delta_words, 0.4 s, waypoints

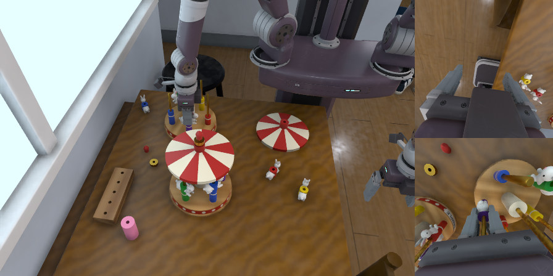R -66 731 776, 0 100 0, 2 0 100, 24. L 468 702 447, 0 100 0, -99 0 16, 94. Base. Camera 829, 0 73 68, 100 0 0

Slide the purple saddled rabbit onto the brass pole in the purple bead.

R right 0 tipaway 0 open 13 L right 0 B500500500
